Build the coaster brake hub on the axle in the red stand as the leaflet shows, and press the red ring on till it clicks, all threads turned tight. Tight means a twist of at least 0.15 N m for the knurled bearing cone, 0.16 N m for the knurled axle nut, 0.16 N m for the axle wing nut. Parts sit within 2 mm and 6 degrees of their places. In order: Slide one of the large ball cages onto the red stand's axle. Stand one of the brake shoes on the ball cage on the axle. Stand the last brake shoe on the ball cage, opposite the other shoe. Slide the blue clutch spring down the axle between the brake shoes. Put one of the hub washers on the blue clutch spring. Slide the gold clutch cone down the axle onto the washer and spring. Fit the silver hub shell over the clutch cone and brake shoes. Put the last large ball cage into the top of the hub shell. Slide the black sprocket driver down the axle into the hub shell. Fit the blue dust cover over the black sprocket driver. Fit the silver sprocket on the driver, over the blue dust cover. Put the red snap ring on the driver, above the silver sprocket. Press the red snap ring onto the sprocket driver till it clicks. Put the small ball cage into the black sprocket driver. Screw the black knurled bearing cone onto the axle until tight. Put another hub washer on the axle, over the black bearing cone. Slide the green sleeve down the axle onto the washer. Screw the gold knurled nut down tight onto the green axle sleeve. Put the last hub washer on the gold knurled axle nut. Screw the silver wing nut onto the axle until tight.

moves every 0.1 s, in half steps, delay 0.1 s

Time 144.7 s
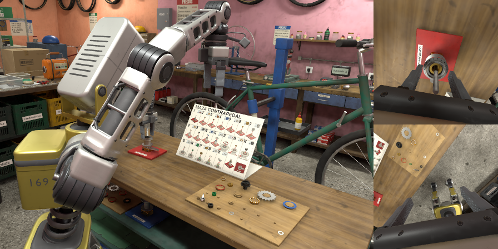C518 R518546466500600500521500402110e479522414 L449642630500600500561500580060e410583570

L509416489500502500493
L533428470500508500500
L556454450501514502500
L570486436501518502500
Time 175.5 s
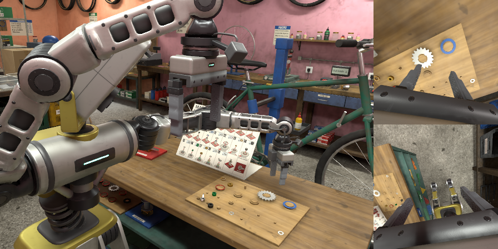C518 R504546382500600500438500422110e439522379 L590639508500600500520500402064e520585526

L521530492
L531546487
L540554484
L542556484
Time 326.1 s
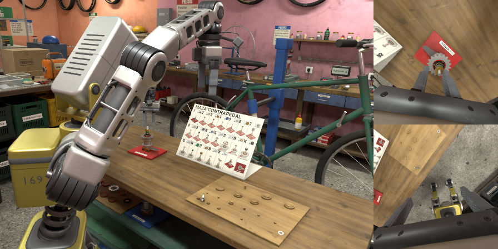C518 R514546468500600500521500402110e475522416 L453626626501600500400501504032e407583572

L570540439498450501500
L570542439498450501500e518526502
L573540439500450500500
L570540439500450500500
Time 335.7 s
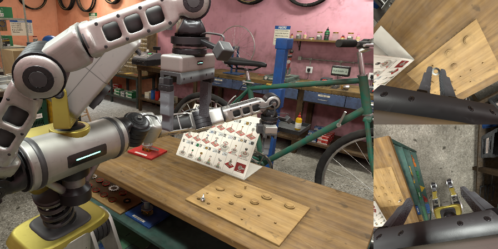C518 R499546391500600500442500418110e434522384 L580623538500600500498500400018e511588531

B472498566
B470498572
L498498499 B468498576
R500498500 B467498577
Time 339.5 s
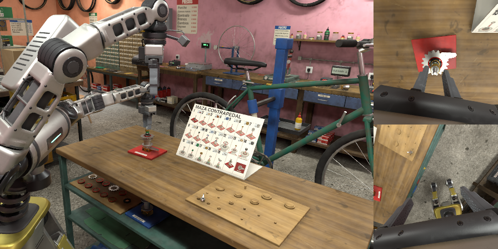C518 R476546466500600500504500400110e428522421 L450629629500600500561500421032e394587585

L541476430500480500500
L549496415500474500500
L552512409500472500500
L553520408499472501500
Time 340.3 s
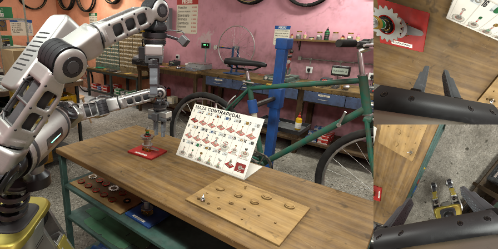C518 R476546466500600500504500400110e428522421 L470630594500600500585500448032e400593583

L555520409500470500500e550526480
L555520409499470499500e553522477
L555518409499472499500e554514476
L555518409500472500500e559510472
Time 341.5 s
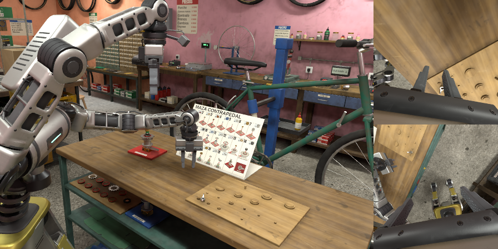C518 R476546466500600500504500400110e428522421 L505643534500600500600500509032e438603560

L552528412499476499500
L547534422500480500500
L540540432501486499500
L530540450
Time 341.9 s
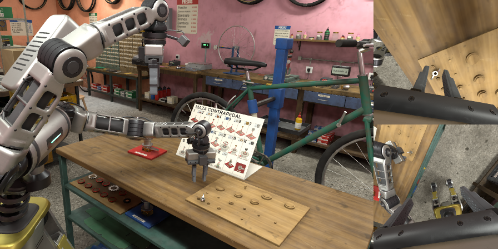C518 R476546466500600500504500400110e428522421 L516649516500600500597500526032e449604544

L519532468499498499500
L509518486
hold
hold
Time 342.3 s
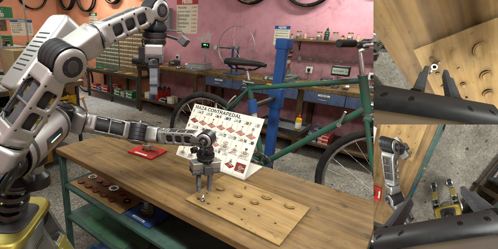C518 R476546466500600500504500400110e428522421 L520655510500600500596500528032e452605535

hold
L499502496500498500500
L497506491
L499518493
L500532497
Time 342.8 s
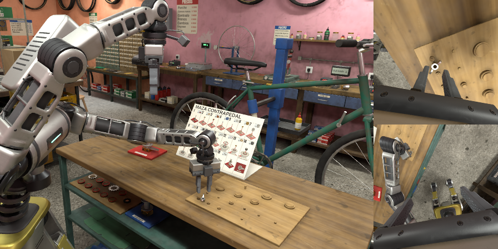C518 R476546466500600500504500400110e428522421 L519655509500600500596500528032e452606535

L500538500
L500534500
L499524501
L499514501
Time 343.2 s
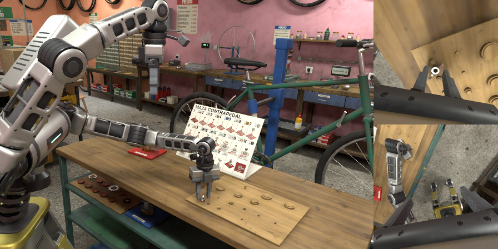C518 R476546466500600500504500400110e428522421 L519663509500600500596500528032e451609534

L500506500
hold
hold
L500500500500500500468
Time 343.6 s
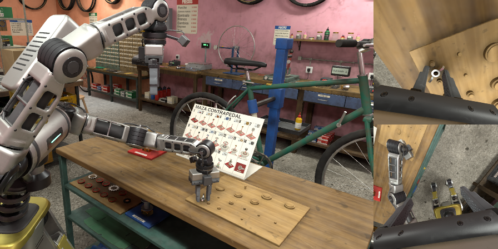C518 R476546466500600500504500400110e428522421 L519665509500600500596500528032e451609534

hold
hold
hold
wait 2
L500478500
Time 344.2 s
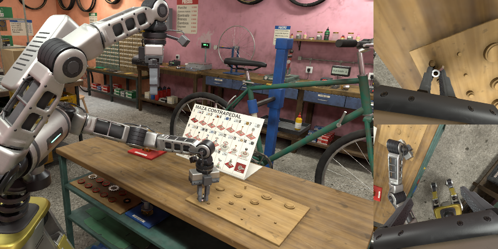C518 R476546466500600500504500400110e428522421 L519665509500600500596500528017e451609534

L500452500
L500426503500498500500
L496410504
L493400513500496500500
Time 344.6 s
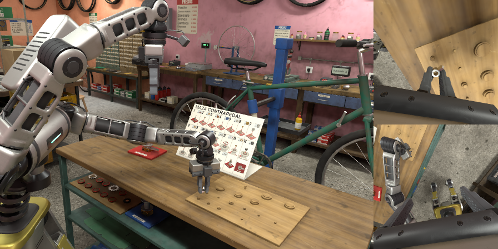C518 R476546466500600500504500400110e428522421 L519650509501600500596500529017e452604536

L487402524500492500500
L478410540501486501500
L469422557501480501500e479456559
L460442571499476501500e465454577
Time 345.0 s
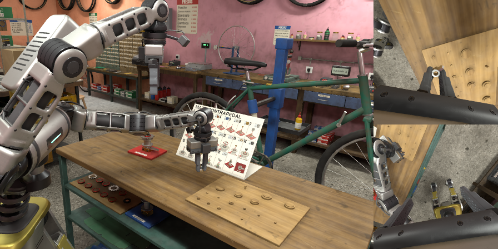C518 R476546466500600500504500400110e428522421 L515632516501600500593499537017e452598541

L453460581499474501500e453456584
L450478586499472501500e446470579
L447490589500470500500e441484572
L447498589501468501500e440496562
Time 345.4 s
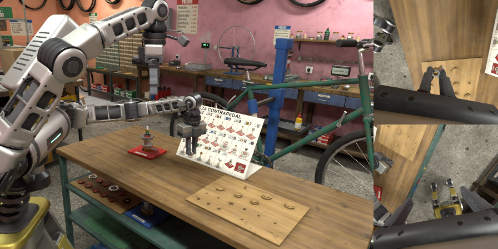C518 R476546466500600500504500400110e428522420 L505625534501600500584500555017e442589559

L448500591499468501500e439500555
L448500591499470501500
L448500591500470500500
L447500589501470501500
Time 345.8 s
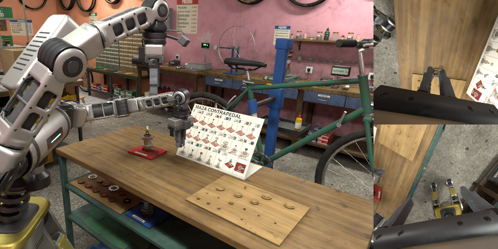C518 R476546466500600500504500400110e428522420 L493624553500600500568500573017e428589572

L448500591500470500500
L448500591500468500500
L448500591500468500500
L448500591501470501500
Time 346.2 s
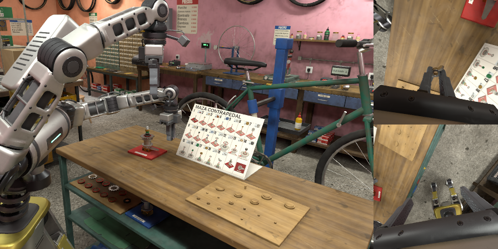C518 R476546466500600500504500400110e428522420 L480624576501600500547500589017e410587581

L448500591501470501500
L448500591500470500500
L448500591500470500500
L448500591500470500500
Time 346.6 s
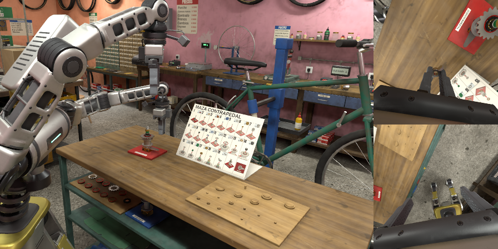C518 R476546466500600500504500400110e428522420 L469625596500600500525500597017e399585584

L448500591500468500500
L448500591501468501500
L448500588501470501500
L450500586501472499500
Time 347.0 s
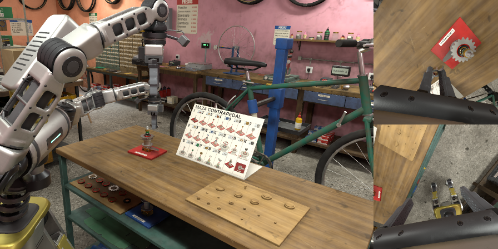C518 R476546466500600500504500400110e428522420 L459625613500600500505501600017e395584585

L453500581501474499500
L463500563501478501500
L476500542501486501500
L490500521501492501500
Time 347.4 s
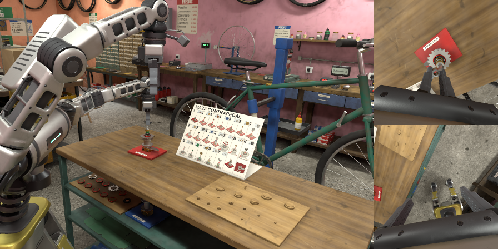C518 R476546466500600500504500400110e428522420 L450625628500600500486500599017e394583585

hold
L501498499500500500500
hold
L500500500
hold
L500502500500496500500
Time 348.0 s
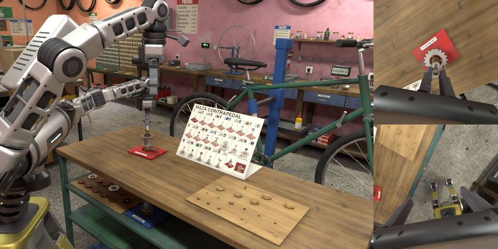C518 R476546466500600500504500400110e428522420 L449625630500600500484500599017e395583585

L500508500500488500500
L501512501500482500500
L501512501500482500500
L500512500500486500500
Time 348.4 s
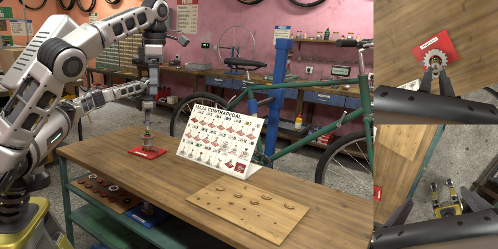C518 R476546466500600500504500400110e428522420 L449626630500600500475500597017e394583585

L499514499
L500514500501496499500
L500512500500492500500
L500512500500490500500
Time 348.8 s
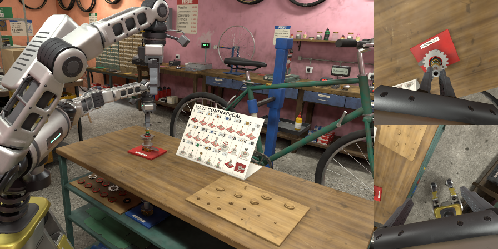C518 R476546466500600500504500400110e428522420 L449629630500600500469500595017e393584585

L500512500500492500500
L500508500
L500504500
hold
hold
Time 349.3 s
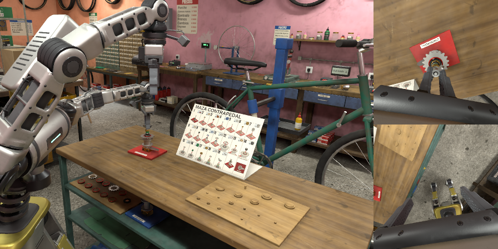C518 R476546465500600500504500400110e428522420 L449631630500600500465500594017e393584585

L500502500500542500500
L500502500500586500500
L500502500500604500500
L500502500500606500500
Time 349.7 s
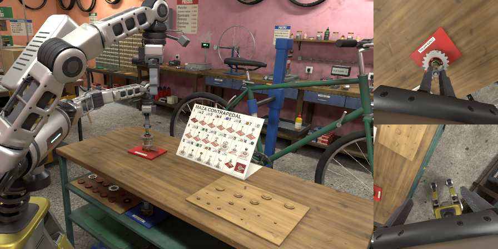C518 R476546466500600500504500400110e428522420 L449631630500600500504500600017e393584585

L500502500500606500500
L500502500500604500500
L500502500500604500500
L500502500500604500500
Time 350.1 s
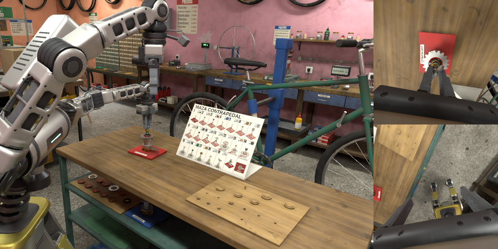C518 R476546466500600500504500400110e428522420 L449631630500600500574500568017e393584585

L500502500500604500500
L500502500500604500500
L500502500500604500500
L500502500500604500500
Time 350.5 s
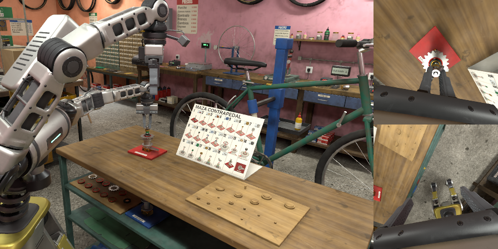C518 R476546466500600500504500400110e428522420 L449631630500600500600500496017e393584585

L500502500500604500500
L500502500500604500500
L500502500501604499500
L500502500501604499500
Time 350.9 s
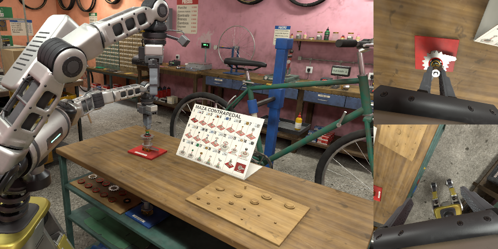C518 R476546466500600500504500400110e428522420 L449631630500600500569500427017e394584585

L500502500500604500500
L500502500500604500500
L500502500500604500500
L500502500500604500500
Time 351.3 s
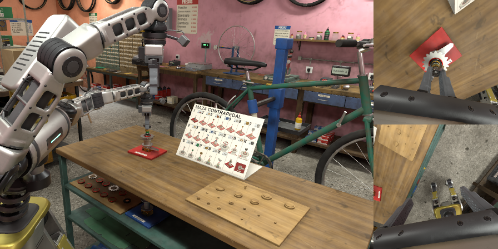C518 R476546466500600500504500400110e428522420 L449631630501600500498500400017e393584585

L500502500501604501500
L500502500501604501500
L500502500500604500500
L500502500500604500500
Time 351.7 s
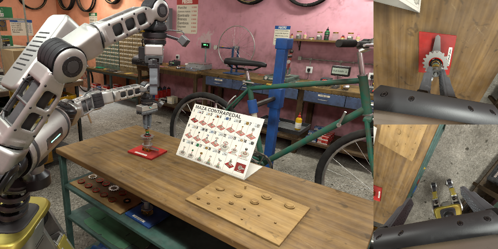C518 R476546466500600500504500400110e428522420 L449631630500600500428500431017e393584585

L500502500500604500500
L500502500500604500500
L500502500500604500500
L500502500500602500500
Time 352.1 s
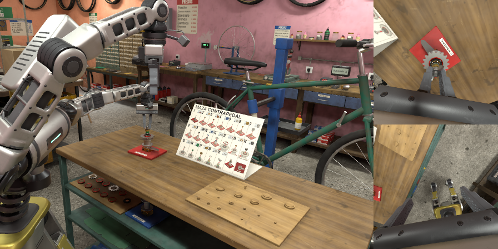C518 R476546466500600500504500400110e428522420 L449631630500600500400500501017e393584585

L500502500500588500500
L500502500500570500500
L500502500500550500500
Re500502500 L500502500500532500500e497492500
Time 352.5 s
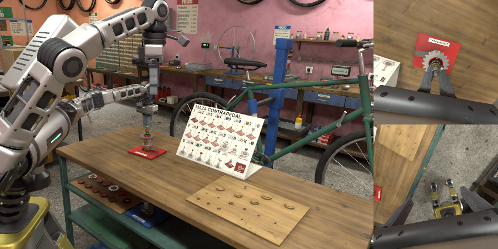C518 R476546466500600500504500400110e428522420 L449631630500600500420500560017e393584585

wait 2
L500502500500500500500
hold
L500502500500500500540
L500502500500500500540
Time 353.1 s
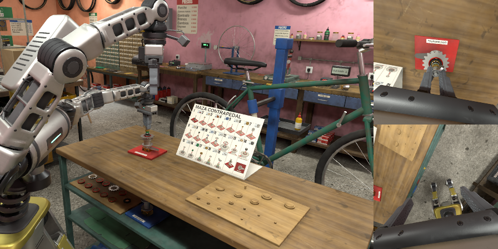C518 R476546466500600500504500400110e428522421 L449631630500600500425500566017e393583585

L500502500500500500537
hold
L500500500499492499500
L501500501499454499500
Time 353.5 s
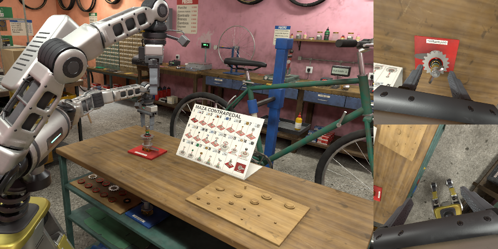C518 R476546466500600500504500400110e428522421 L449632630500600500425500566058e393584585

L500500503500414500500
L500500500500396500500
L500500500500392500500
L500500500500390500500
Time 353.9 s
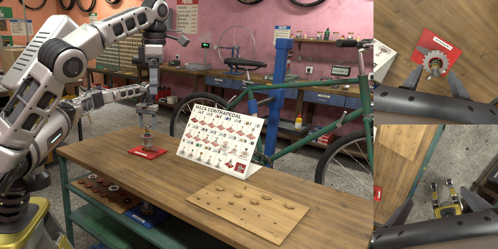C518 R476546466500600500504500400110e428522421 L449632630500600500400500509058e393584585

L500500500500390500500
L500500500500392500500
L500500500500392500500
L500500500500392500500
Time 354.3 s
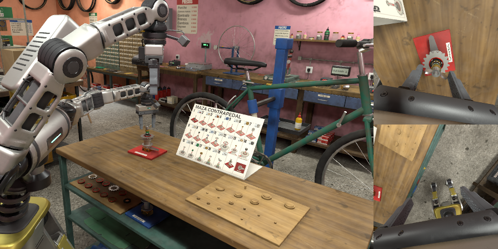C518 R476546466500600500504500400110e428522421 L449632630500600500419500441058e393584585

L500500500500392500500
L500500500500392500500
L501500499500392500500
L501500499500392500500
